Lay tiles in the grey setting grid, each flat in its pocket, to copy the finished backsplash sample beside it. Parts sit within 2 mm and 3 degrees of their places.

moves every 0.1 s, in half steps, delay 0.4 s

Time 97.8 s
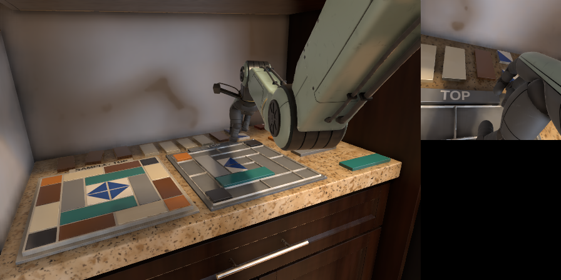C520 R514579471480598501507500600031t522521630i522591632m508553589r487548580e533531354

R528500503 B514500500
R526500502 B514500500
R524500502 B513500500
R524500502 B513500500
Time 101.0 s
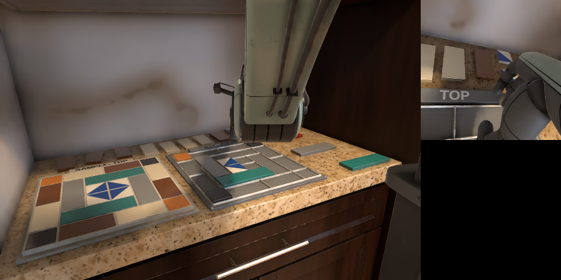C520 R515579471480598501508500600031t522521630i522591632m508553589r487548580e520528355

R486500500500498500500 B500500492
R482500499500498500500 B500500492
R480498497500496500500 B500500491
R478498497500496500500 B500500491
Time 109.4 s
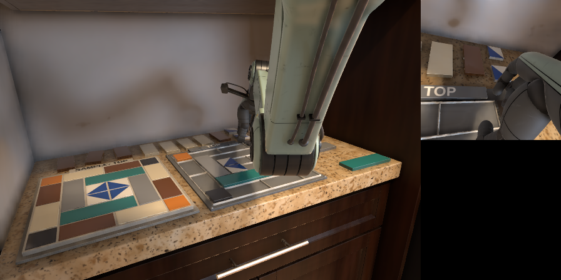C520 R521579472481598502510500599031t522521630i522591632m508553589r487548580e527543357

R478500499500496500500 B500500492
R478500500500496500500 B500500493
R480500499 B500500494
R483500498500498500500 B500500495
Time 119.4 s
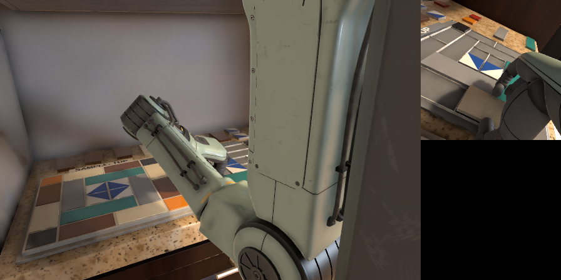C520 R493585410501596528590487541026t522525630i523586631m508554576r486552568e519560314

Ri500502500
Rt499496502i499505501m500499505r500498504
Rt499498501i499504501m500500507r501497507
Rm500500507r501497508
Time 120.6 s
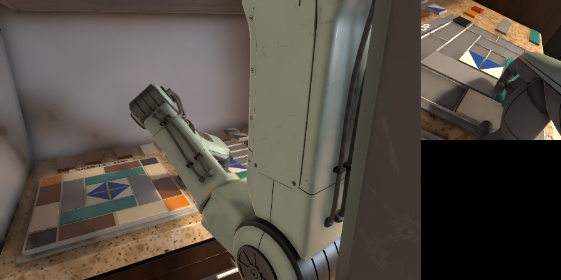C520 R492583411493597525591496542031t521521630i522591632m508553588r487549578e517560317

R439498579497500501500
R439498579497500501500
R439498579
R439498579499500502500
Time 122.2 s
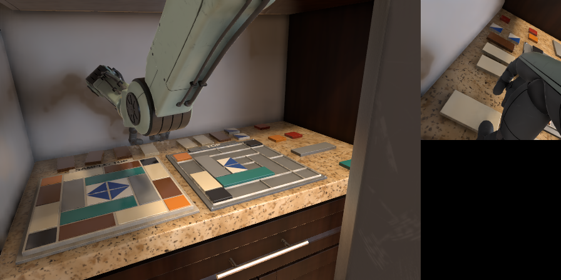C520 R444581473492598518591500541031t521521630i522591632m508552589r486549580e473525377

hold
R502514501
R502526501
R500526500
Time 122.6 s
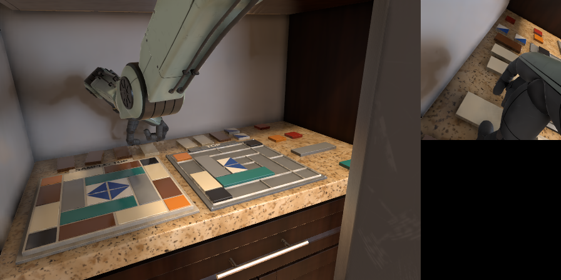C520 R442582475492598519591500541031t521521630i522591632m508552589r486549580e472523378

R500520500t501502498i500498499
R500512500t501505498i500495499
R500504500
R500502500498502499500i500496500
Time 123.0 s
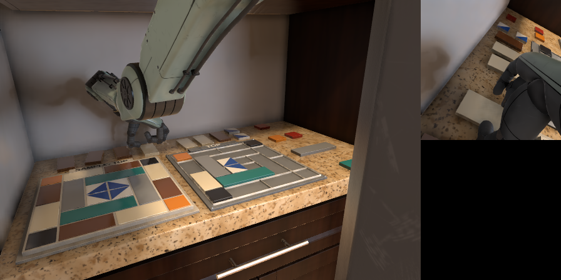C520 R443586475492598519591500541031t521521630i522591632m508552589r486549580e472523379

Rt499497501i500499500
Rt500501500i501496498m500500499r500500499
Rt500502500m500500496r500500496
Ri500497499
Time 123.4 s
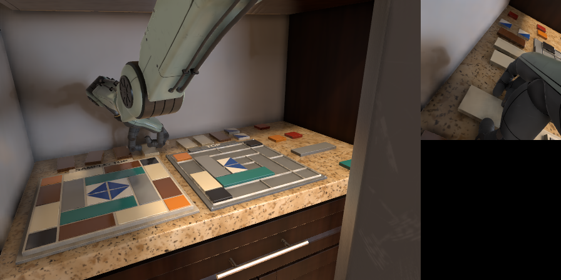C520 R443588475492598519591500541025t522525629i522586631m508552589r486549580e471522379

Rt500504498i500495499m500500496r500500497
R500498500t501505498i501494499m500500497r500501497
R503490499500498500500i501493498m500500497
R504480500499496502500t500506498i501492498m500500497r500501497
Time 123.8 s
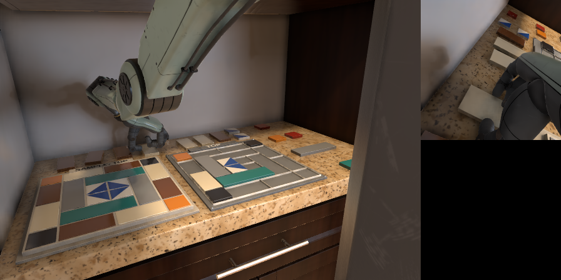C520 R443588475492598518592500540025t522525629i523586630m508553587r486549577e471521380

R512474497501488503500
R523474494499480502500t500507498i502491497m500500498r500501498
R531480491499474502500
R537484489499466502500t500508497i502490496m500501498r500501498
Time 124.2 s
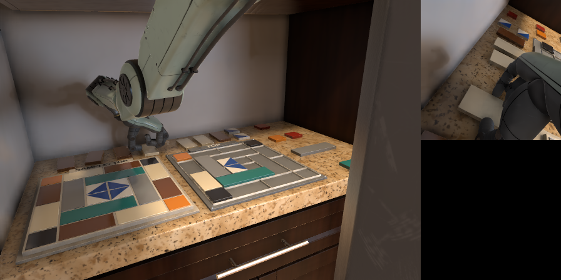C520 R443587475492598518591500541025t523525629i522586631m508553583r486550574e472523379

R542488487499462502500
R546492487498458504500t500509497i501489496m500501498r500500498
R552496485498456504500
R552496485498454504500t500510497i501488496m500500498r500500498
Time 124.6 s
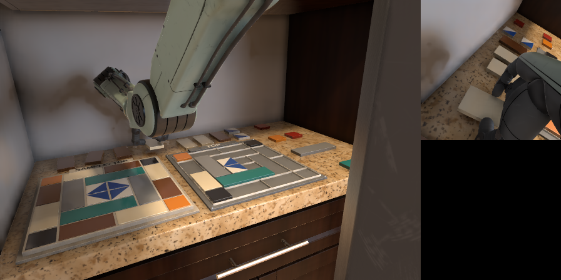C520 R448582473488598516583502556025t522525629i523586631m508553580r486551571e481535371

R552498485496454503500
R552500485496454503500
R549500486496454503500
R549500486496454503500
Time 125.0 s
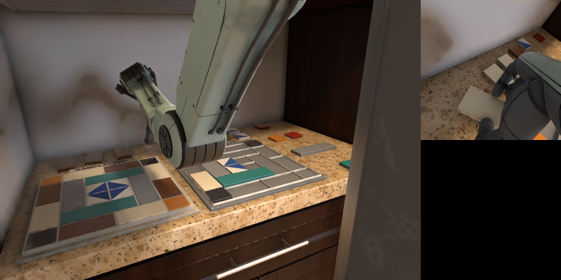C520 R458580470481598509560504580026t522525630i522586631m508554578r486551569e494545363

R552500485496454503500
R552500485497454501500
R549500486496454500500
R549502486496454500500
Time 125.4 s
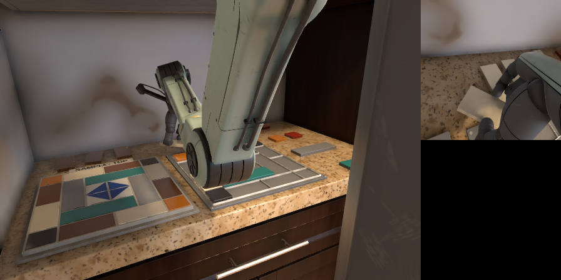C520 R469580466478598499527507596025t522525630i522585631m508554577r486551568e505549358

R549502486496454500500
R544502488496460500500
R536502491496468500500
R526502493497476501500
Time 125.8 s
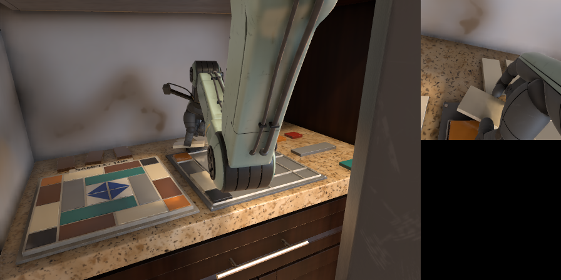C520 R481580462480597489492510599025t522525630i522585631m508554577r486551568e512550359

R516502494498484499500
R508500497
hold
hold
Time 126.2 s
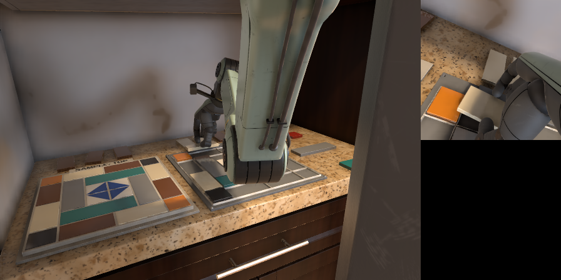C520 R490581460484597481464512592025t522525630i522585631m508554577r486551568e517548362

R499506502500498500500
R499514502
R500516500
R500514500
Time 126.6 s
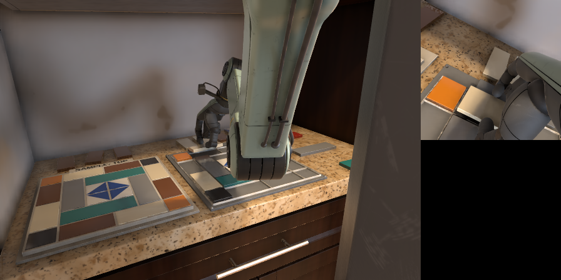C520 R492581459486597480460513591025t522525630i522585631m508554577r486551568e518548363

R500512500
R500510500
hold
R498502499
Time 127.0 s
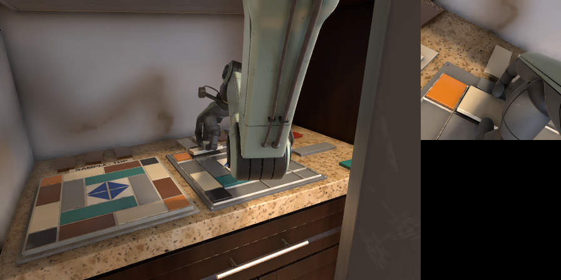C520 R492584459486597480459513590025t522525630i522585631m508554577r486551568e518548362

R496502500
R493504501t499508498i501491497m500500499r500501500
R495506497511500505500t500503499i501497499r500501500
R500504496520500510500t500499500i500501500m500500501r500499500
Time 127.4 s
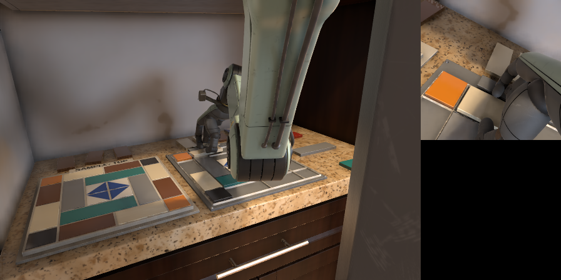C520 R492585459486597480459512590026t522525630i522585631m508554577r486551568e518548362

R503500495514500507500m500500501r500499500
Rt500498500
Ri500502500
Rt500496502i500503500
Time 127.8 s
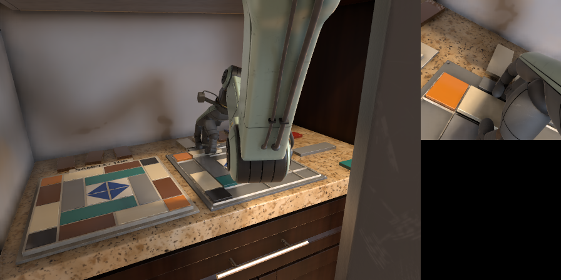C520 R491586459483598486458506591026t522525630i522585631m508554576r486552568e518551357

Rt498495503i499504500
Rt498494503
R501500498t498494503
R498492499
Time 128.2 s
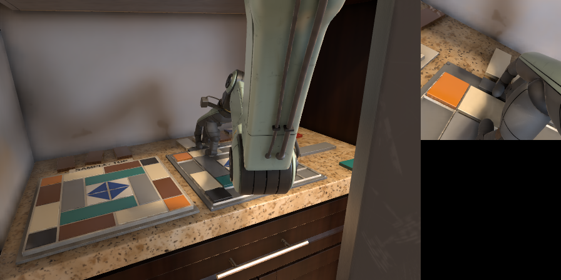C520 R491586459481598490458502591028t522523630i522587631m508554577r486551568e518551356

R494484499500498500500t499496502
R473478500501488498500t501500500i500501501m500500502r500500502
R449478500504476497500t502504498m500499506r500499506
R426484502504466497500t502505497m500500507r500497508
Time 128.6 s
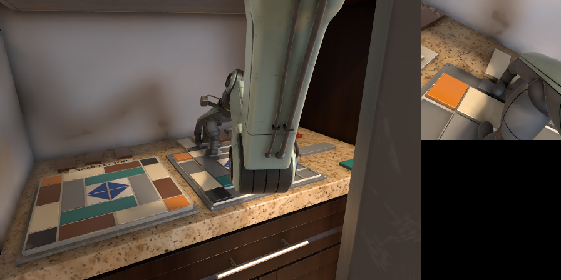C520 R491585459481598489458502591034t520519632i522590631m508554577r486551568e518551357

R409492500503460495500m500500507r500498508
R401494503504456495500m500500506r500499505
R397498501506454496500m500499505r500500503
R396498498505454498500r500500502
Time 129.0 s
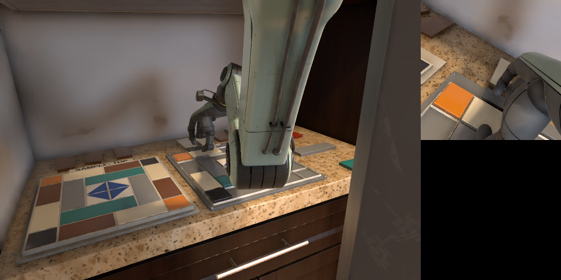C520 R483581459484598489447501585034t521519632i522591632m508553581r486550572e515549361

R398498499505456498500
R402498501507456499500
R406500501507458499500
R420498501504466500500
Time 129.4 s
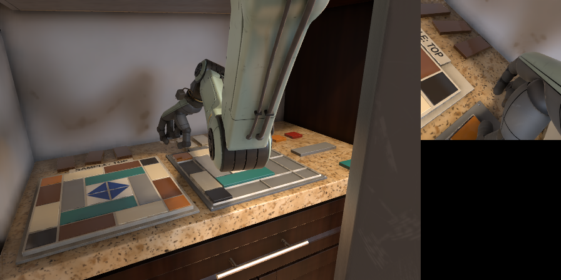C520 R461580459493599488421502562031t522522631i522591632m508552589r486548579e506543370

R437494501504472500500
R457494501504480500500
R471496499504488502500
R487498500
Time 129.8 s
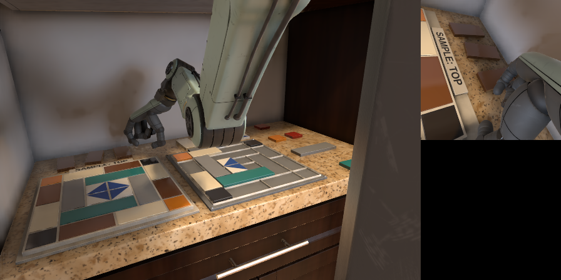C520 R439580459498600491405501533031t522522631i522591632m508552589r486548580e496534380

hold
hold
hold
hold
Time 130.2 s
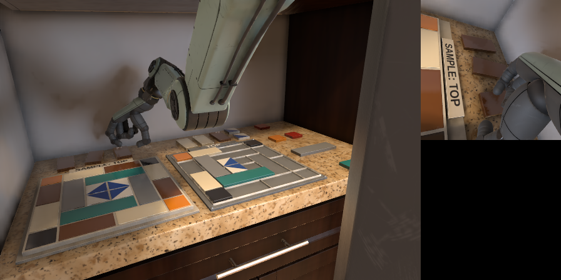C520 R430579459500600493402501519031t522522631i522591632m508552589r486548580e492530383

R500498500e499508502
Re498514504
Re498520504
Re498522504
Re497526505
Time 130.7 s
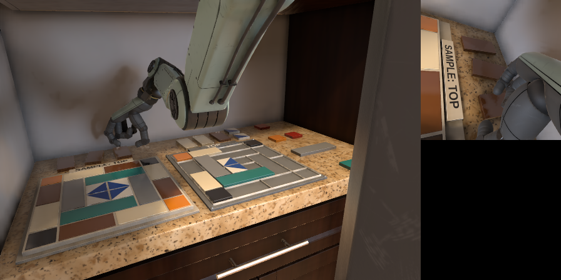C520 R430579460499600493402500520031t522522631i522591632m508552589r486548580e492531383

Re496530507
Re496532507
Re498530508
Re497528510
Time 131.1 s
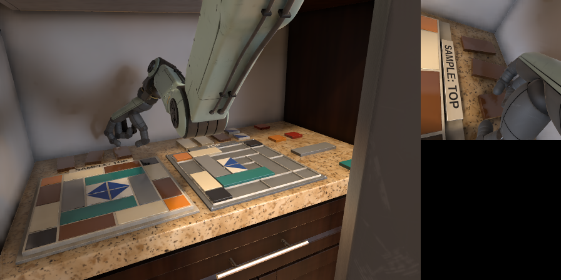C520 R430579460499600493402500520031t522522631i522591632m508552589r486548580e492536383

Re497528510
Re497528510
Re497528510
Re497528512
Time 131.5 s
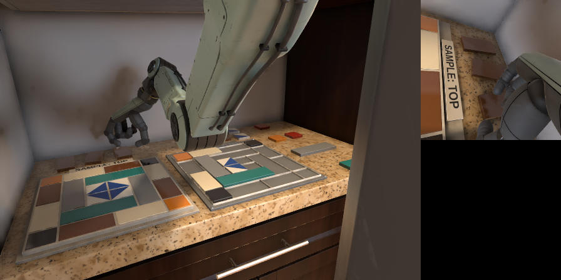C520 R430579460499600493402500520031t522522631i522591632m508552589r486548580e492543385

R500500500e497524510
Re496518507
Re497512505
R500502500e497510505
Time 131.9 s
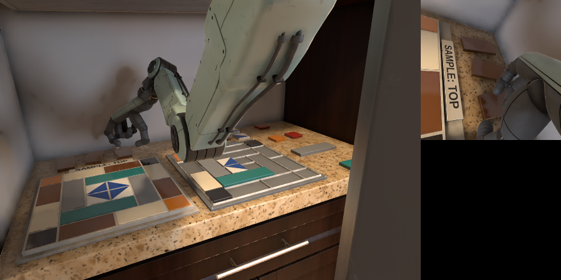C520 R430579460499600493402500520031t522522631i522591632m508552589r486548580e491550386

R500502500
hold
hold
hold
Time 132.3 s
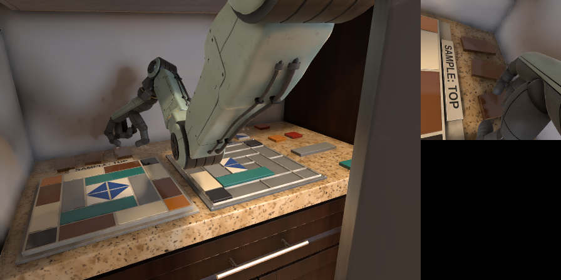C520 R430579460499600493402500520031t522522631i522591632m508552589r486548580e490553388

R489502499500494500500
R473504500502488501500
R455504500503480499500
R443504499504472500500
R431502500506468501500
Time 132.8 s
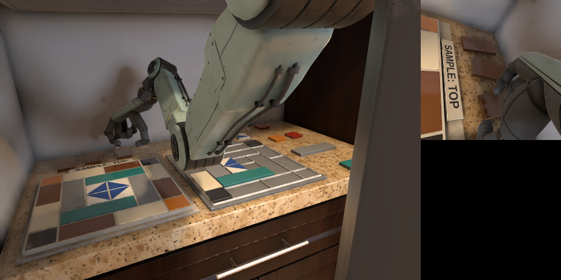C520 R430579459499600493402500519031t522522631i522591632m508552589r486548580e490553388

R427500500506468501500
R432500498504470500500
R442504501504474502500
R453506501505478503500
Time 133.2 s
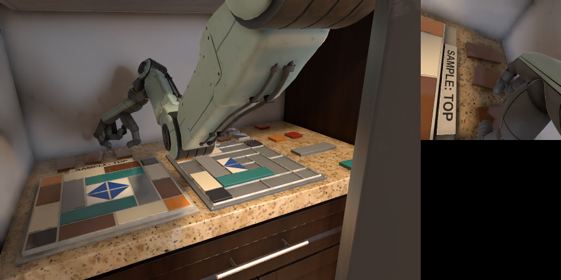C520 R419580459500600495400500501031t522522631i522591632m508552589r486548580e483544392

R467510499504486502500
R480510499502492501500
hold
R497500501
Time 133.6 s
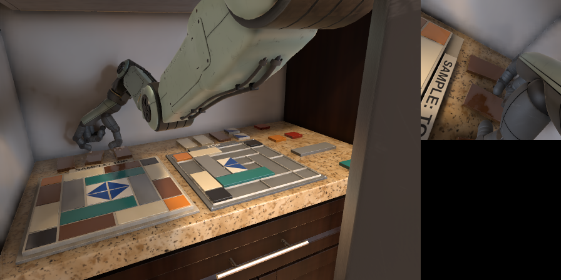C520 R405581460501600498402501479031t522522631i522591632m508552589r486548580e473528397

hold
hold
R502510501
R504518500502500501500
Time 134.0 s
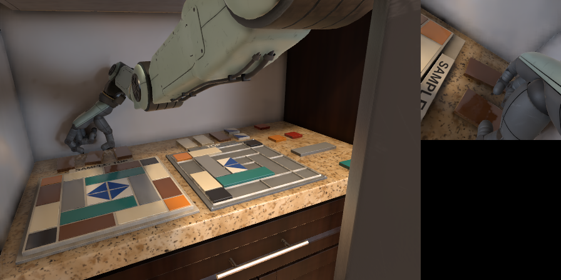C520 R401583460501600499404501474031t522522631i522591632m508552589r486548580e471524398

R504516500
R502510501
R500510500
R500514500t500502498i500498498
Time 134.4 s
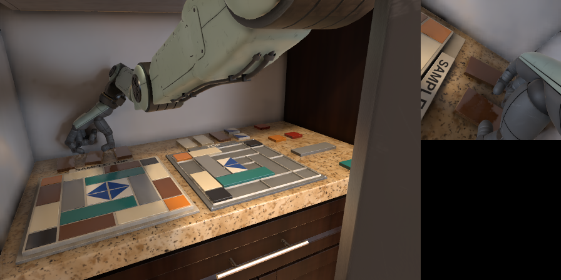C520 R401585460500600500404500474031t522522631i522591632m508552589r486548580e472525398

R500512500t501505498i501494499
R500504500
Ri500495500
R500502500t499498501i500499500
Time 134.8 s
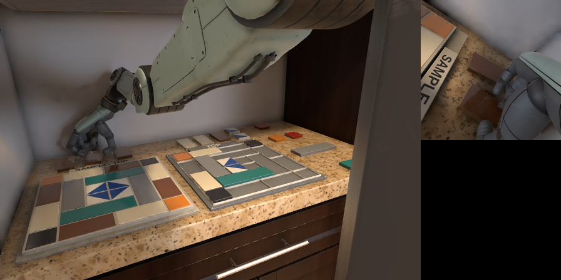C520 R402588460500600500404500474030t522522630i522591631m508552589r486548580e472525398

Rt499501500i500496498m500500499r500500499
Ri501496498m500500496r500500497
hold
Rt501504498i501494499m500500496r500500497
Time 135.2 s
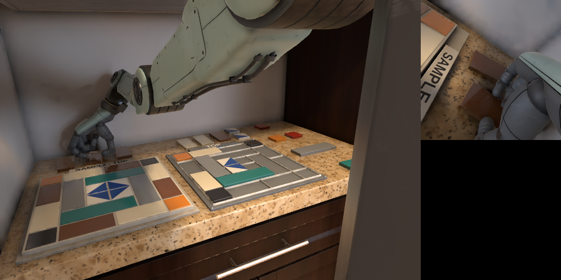C520 R402588460500600500404500474025t522525629i522586631m508552589r486548580e472525398

R502500501t501505498m500500497r500501497
R503490499i501493498m500500497r500501497
R504480500499502502500t500506498i501492498m500500497r500501497
R519472502499506502500
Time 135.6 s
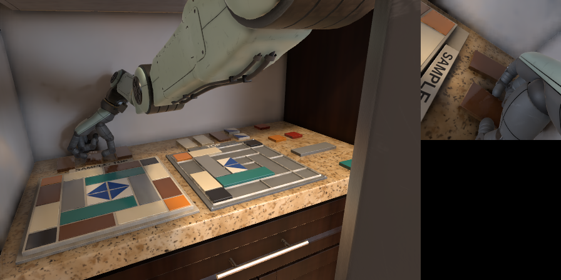C520 R402588460500600500404500474025t522525629i523586630m508552585r486548576e472525398

R536468504499512502500t499507498i501491497m500501498r500501498
R551476505497518501500
R563484504497522501500t500508497i501490496m500501498r500501498
R573490506497526501500
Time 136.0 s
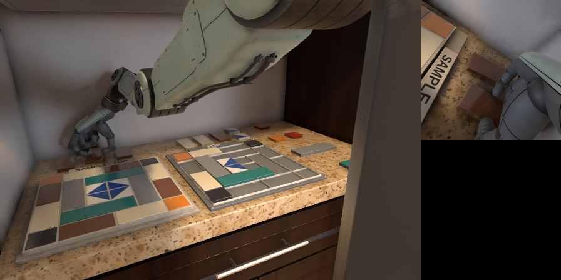C520 R404585460499600500403500476025t523525629i523586631m508552582r486549573e474529397

R583494507496530503500t501509497i502489496m500500497r500501498
R594498508496532503500t500510497i502488496r500501498
R598500508496534503500
R598500510499534502500
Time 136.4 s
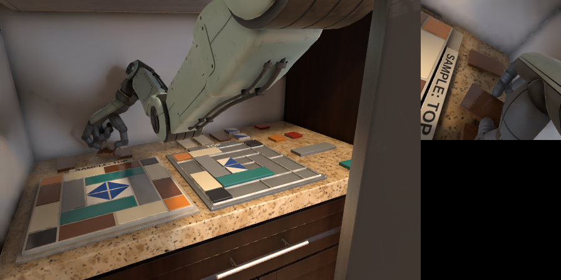C520 R417580461498600499400498492025t522525630i522586631m508554579r486551571e483543393

R598502510499534502500m500501499r500500499
R596502509497534501500
R591502509497532501500
R581500508499528502500
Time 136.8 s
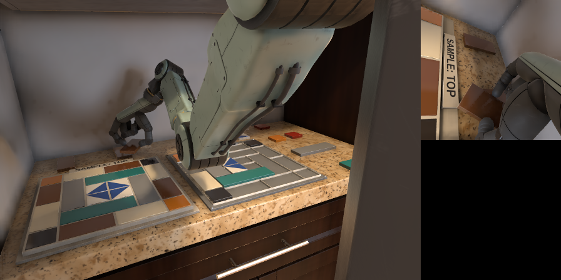C520 R438580463495600499402495519025t522525630i522585631m508553577r486552569e496556387

R568498506499522502500
R553496506499518502500
R536496504500512500500
R520498501500508500500
